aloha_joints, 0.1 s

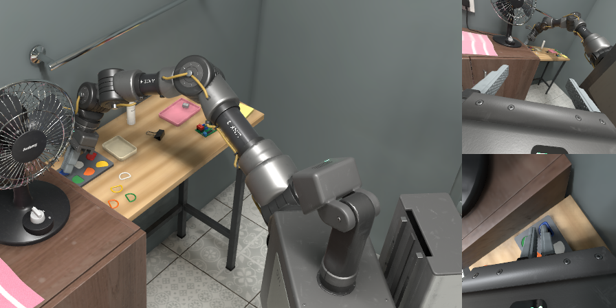R joints -48 121 11 66 -22 46 -85, 573 -640 32, 40 29 -87, 39 -91 -12, 9. L joints 72 62 -65 144 -18 4 -82, 373 81 202, 11 -99 -11, -99 -12 11, 110. Torso joints 490. Camera 401 718 1252, -14 -74 -65, -99 12 8
[1.251, 1.081, -1.137, 2.509, -0.311, 0.072, -1.436, 1.00, -0.842, 2.119, 0.189, 1.150, -0.390, 0.803, -1.481, 0.08, 0.490]

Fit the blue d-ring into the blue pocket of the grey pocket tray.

[1.251, 1.079, -1.137, 2.510, -0.313, 0.071, -1.435, 1.00, -0.710, 2.086, 0.094, 1.199, -0.435, 0.809, -1.543, 0.08, 0.490]
